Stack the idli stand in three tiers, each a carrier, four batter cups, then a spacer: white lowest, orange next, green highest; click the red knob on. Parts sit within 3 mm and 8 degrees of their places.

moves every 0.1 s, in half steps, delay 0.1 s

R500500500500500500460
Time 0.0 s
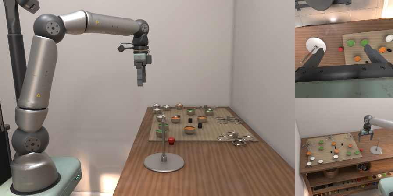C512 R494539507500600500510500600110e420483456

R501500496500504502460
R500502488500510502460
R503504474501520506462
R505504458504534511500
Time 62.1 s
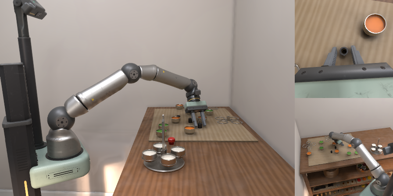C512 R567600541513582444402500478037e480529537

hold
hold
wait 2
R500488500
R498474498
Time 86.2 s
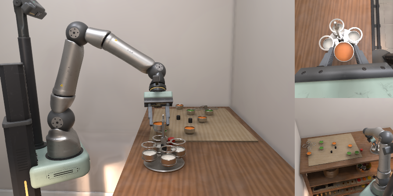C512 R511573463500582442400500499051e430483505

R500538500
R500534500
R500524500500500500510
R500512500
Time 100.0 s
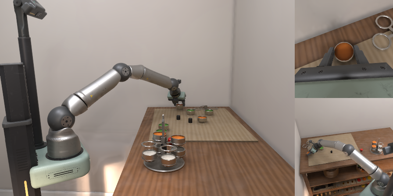C512 R554595647528571565592500461052e466529560

R489448464500506500500
R480452433500510500500
R471462405500512500500
R468474391500512500500
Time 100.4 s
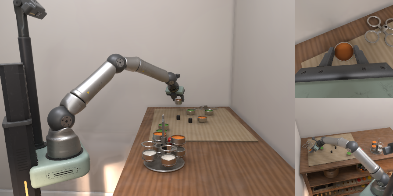C512 R550584633533570563589500454052e458512551

R466482387500512502500
R466486385500514502500
R466486385498514500500
R466486385498514500500
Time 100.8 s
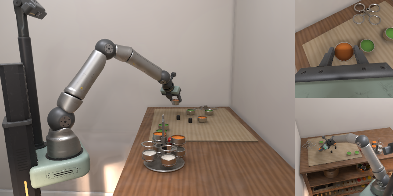C512 R543580611538570560584500446052e451500539

R466484385500514502500
R466484385500514502500
R466486385500514500500
R466486385500514500500
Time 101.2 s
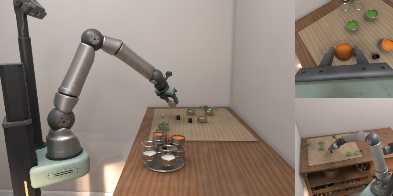C512 R536577585544570556578500437052e440489524

R466484385498512502500
R468484385498512502500
R468484385500514500500
R468486385500516500500
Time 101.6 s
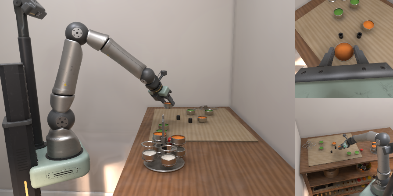C512 R528573559550571550571500430052e427483513

R466486385500514500500
R466484385500514500500
R468484385500514502500
R468484385498514502500
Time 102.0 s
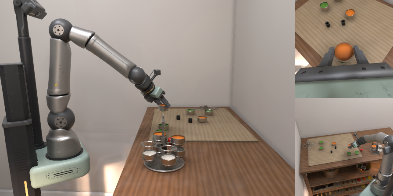C512 R520570533555570545563500422052e413480505

R468486385498514500500
R468488383500514500500
R470492383500514502500
R472494383500514500500
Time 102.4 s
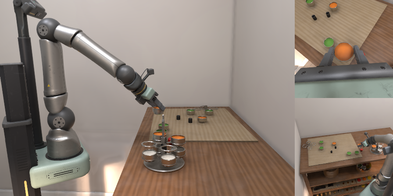C512 R513567507560570538554500416052e402480501

R474496381500514500500
R476500381500514500500
R478504381498516500500
R480510381498516500500
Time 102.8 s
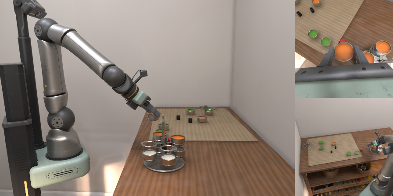C512 R507566481564570532545500410052e400480500

R482514383500514502500
R486514393500512500500
R489514412500510500500
R494512438500508500500
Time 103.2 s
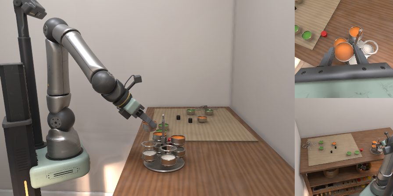C512 R503569456566570525535500406052e410480498

R497508464498506500500
R499502484
hold
hold
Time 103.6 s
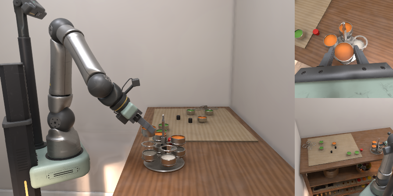C512 R502570449567571522532500405052e416481496

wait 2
R500514500
R500528500
R500536500
R500538502
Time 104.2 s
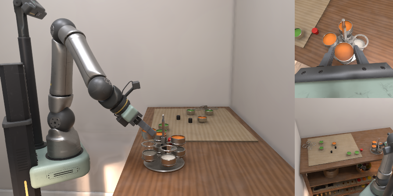C512 R502575449567571523532500405052e420481496

R500534502
R500524500500500500510
R500512500
R500504500
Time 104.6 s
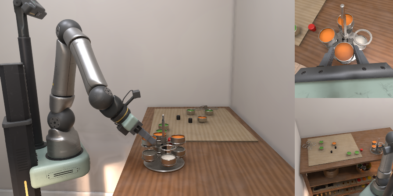C512 R502581449567571523532500405054e424482495

hold
hold
hold
R496488498
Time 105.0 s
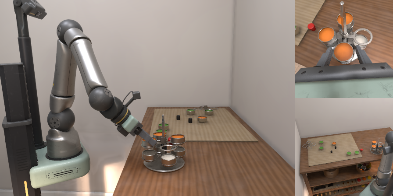C512 R502581449567571523532500405062e425482494

R492472500
R491456514500498502500
R495450534500496502500
R504458566498490504500
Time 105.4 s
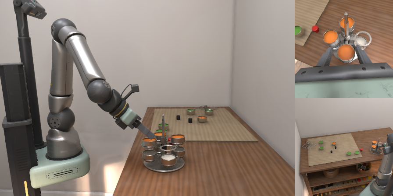C512 R501574451566571523533500406062e418481496

R517470595498486508506
R532484607498484508500
R544492610496484508500
R554500610496484508500
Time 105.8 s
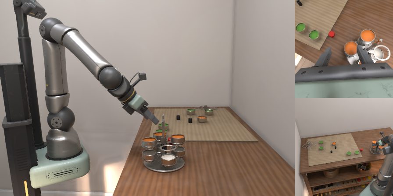C512 R506568472560575528543500410068e406480499

R560506608496484508500
R566512603496484508500
R568514601496484508500
R572516599496484506500
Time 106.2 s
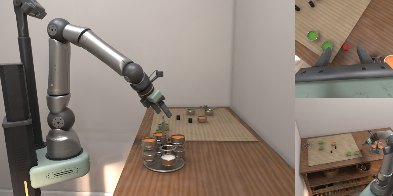C512 R520570496551580532554500416068e413480502

R574516597496484506500
R575518595496484506500
R573520595496486506500
R573518595496486506500
